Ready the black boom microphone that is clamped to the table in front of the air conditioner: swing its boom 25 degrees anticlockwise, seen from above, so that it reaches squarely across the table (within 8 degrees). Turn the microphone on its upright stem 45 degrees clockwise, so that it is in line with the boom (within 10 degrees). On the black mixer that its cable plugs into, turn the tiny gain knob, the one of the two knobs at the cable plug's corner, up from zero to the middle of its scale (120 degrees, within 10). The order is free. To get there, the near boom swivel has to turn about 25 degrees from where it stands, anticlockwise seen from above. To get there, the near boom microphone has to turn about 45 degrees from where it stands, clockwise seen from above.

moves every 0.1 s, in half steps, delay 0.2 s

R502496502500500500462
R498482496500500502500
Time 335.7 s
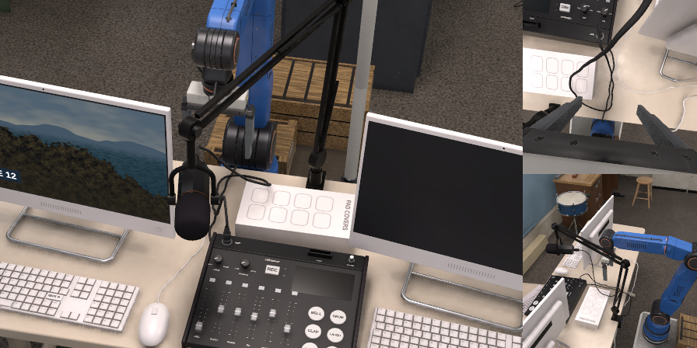C542 R484829636500600500402500518128

R494462485498498504500
R489434473495494508500
R482408462495494511500
R479392455493494513500
R475386451493492513500
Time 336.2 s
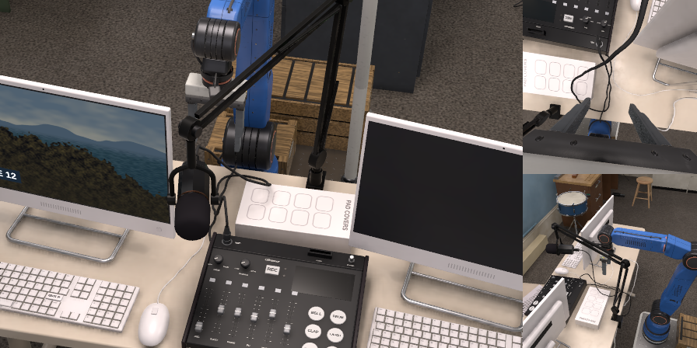C542 R482817631495600498401496515090

R475384449493492513500
R476382447493492513500
R476382447493492513500
R476384447491492513500
R474386443491490511500
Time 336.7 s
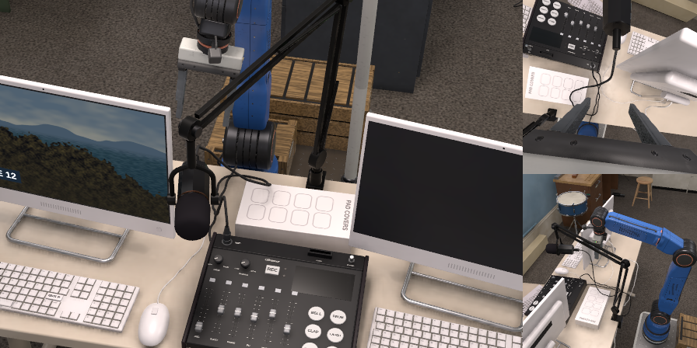C542 R474784616484598490402484508090

R475388439491490511500
R472402428491488507500
R472416423490484501500
R473444417491484491500
R477472415492484483500
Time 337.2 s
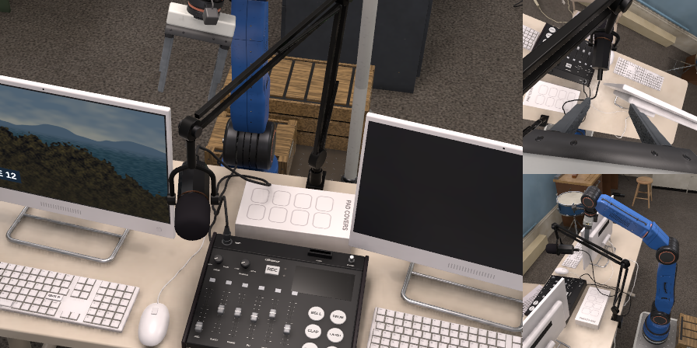C542 R468761599481596481402480500090

R483506420495484473500
R488532428498486464500
R495552439503490456500
R503564450505496452500
R510568461509500453500
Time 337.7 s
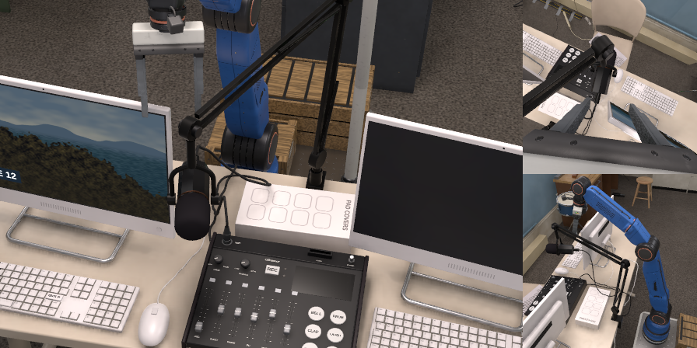C542 R464766578514597478401512487090

R516568466511500453500
R522570464515502455500
R526566465519502460500
R528556469519502470500
R525542475518500480500
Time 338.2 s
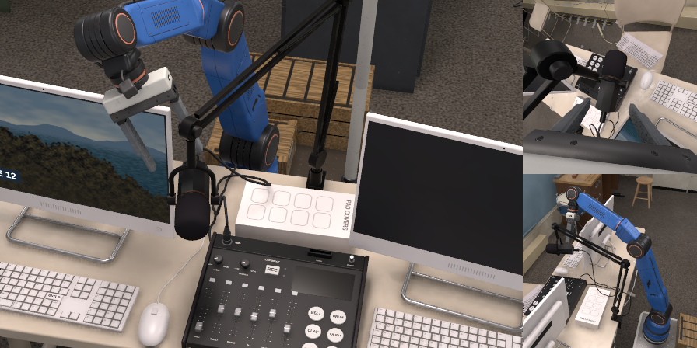C542 R468783569548587489412547492090

R520520486511500491500
R511506493506500497500
R504496502
hold
hold
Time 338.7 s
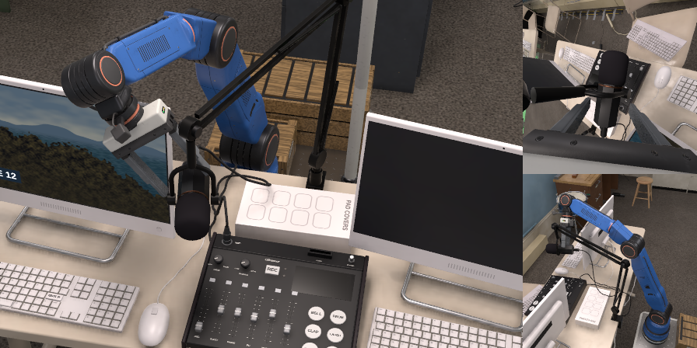C542 R472789565556583497417556498090

hold
hold
R506492503
hold
hold
hold
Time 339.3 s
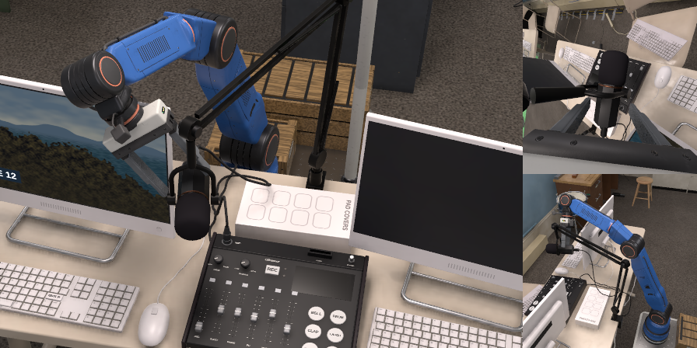C542 R472789565556583497417556498090

R514508504
R523520507
R527524507498500502500
R523520507
R517510506
hold
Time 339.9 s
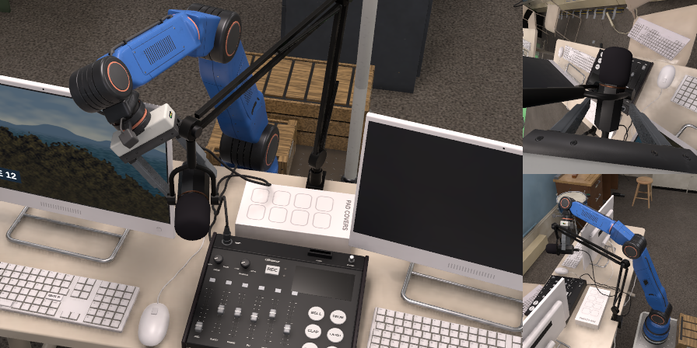C542 R476794566556583497417556497090

hold
R502496502500500500460
R502496502500500500460
R502496502500500500460
hold
R502496500500500500460
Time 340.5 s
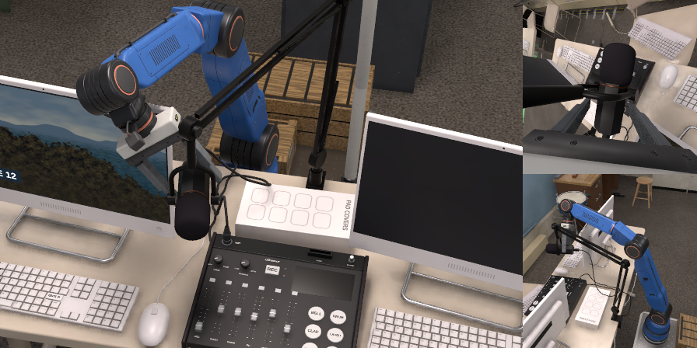C542 R477795567556583497417556497089

R504494500500500500460
R506494501500502500490
R517494492498504500490
R532494483498506500490
R553494472500508500500
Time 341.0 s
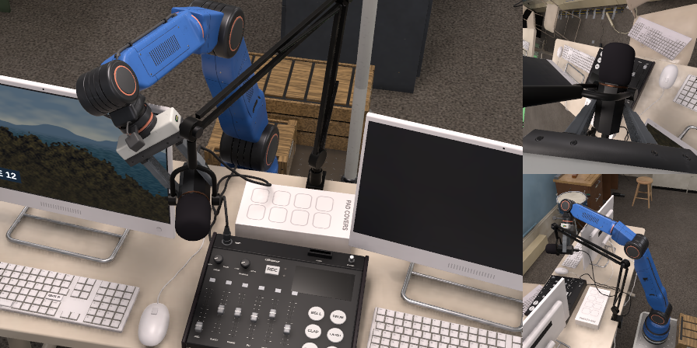C542 R478795566556583496417556499061

R568494463500510500500
R581494461500512500500
R585494461498514500500
R587494463498516500500
R588494465498514500500
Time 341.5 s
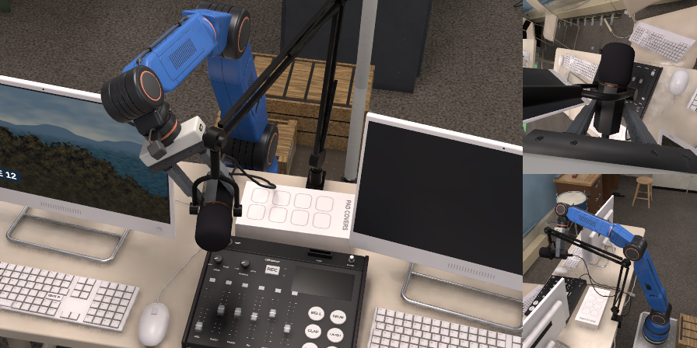C542 R493795557555583492417556506061

R590494468498514500500
R590494472498514500500
R587494475498514500500
R579492480498512500500
R562492487498510500500
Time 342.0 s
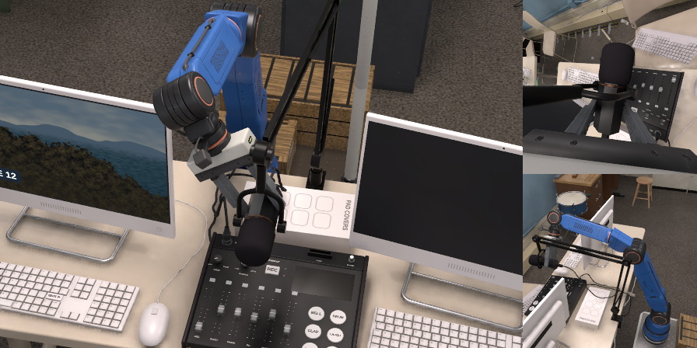C542 R515795549554583484419556517061

R543492493498508500500
R525492497
hold
hold
hold
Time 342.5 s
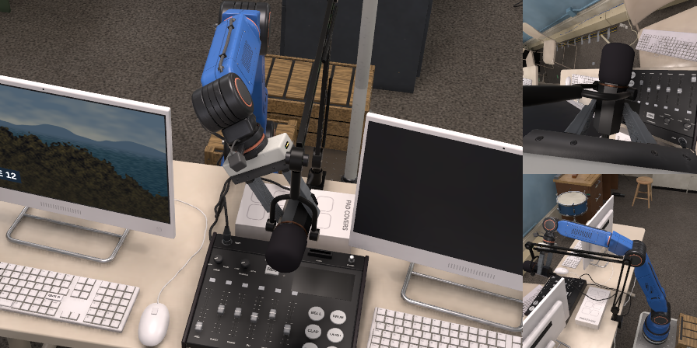C542 R527795546552583481420556522061

hold
R500492502498500500529
hold
hold
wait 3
R500496502
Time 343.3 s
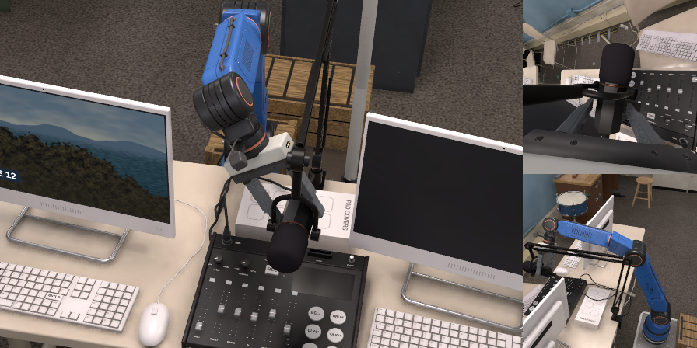C542 R527795546552583480420556521090

R489478507
R476462513
R463460526498498496500
R454472537497496490460
R443488546499496492460
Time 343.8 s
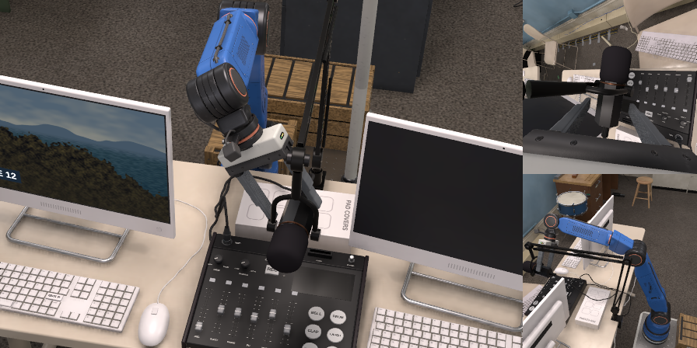C542 R521789549554581480421558520090

R434508547504496498460
R433536543511496511500
R435562539516498522500
R444580536519498530462
R450590533520498536500
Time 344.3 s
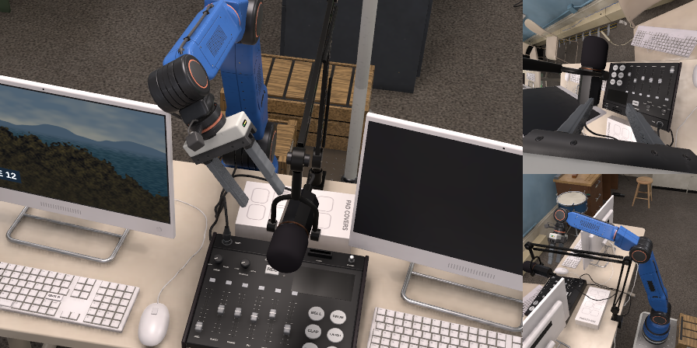C542 R506795559552584486418554521049

R457596529520498538500
R460596530520498536500
R461596528520498536500
R463598526520500534500
R467598527519500530500
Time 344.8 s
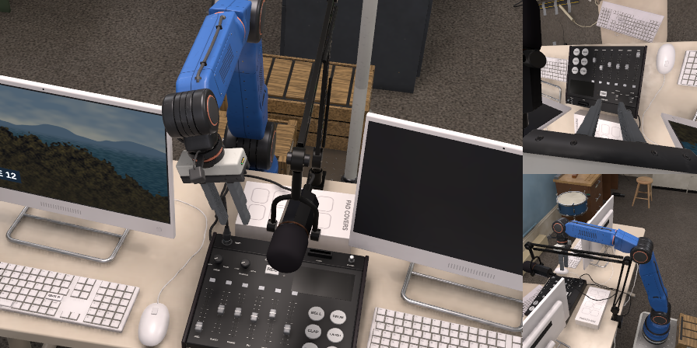C542 R493821567523597503406522527038

R469592525515498526500
R480574520512498519500
R491554513507500511500
R497528508
R500506504500500502500
